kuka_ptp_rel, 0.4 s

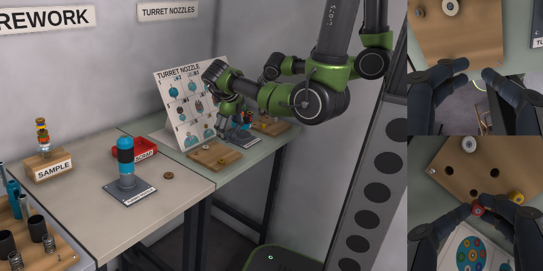R joints 10 -23 105 -33 -56 -124, 346 -317 64, 0 0 -100, -59 81 0, 8, tips 0 -12 145, 12 12 147, -12 13 146. L joints -22 -8 98 40 -94 85, 349 35 92, 0 0 -100, -48 -88 0, 15, tips 0 16 145, 12 -16 146, -12 -16 147. Torso joints 787. Base. Camera -11 961 602, 39 -80 -46, -88 -47 6

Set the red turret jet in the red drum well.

R: PTP_REL {A1 -16.85, A2 0.32, A3 9.23, A4 -4.52, A5 -19.62, A6 12.33}
R: GRIP(0.0)
R: SET_middle({middle_x 0.0, middle_y -1.1, middle_z -0.1})
L: GRIP(15.3)
